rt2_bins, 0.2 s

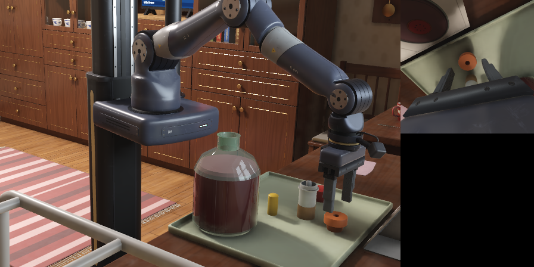R 696 13 72, 0 0 -100, 11 -99 0, 68. Base. Camera 1253 -870 490, -72 64 -27, 65 76 3

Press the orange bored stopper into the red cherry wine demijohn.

0 128 128 128 128 128 128 97 128 128 128
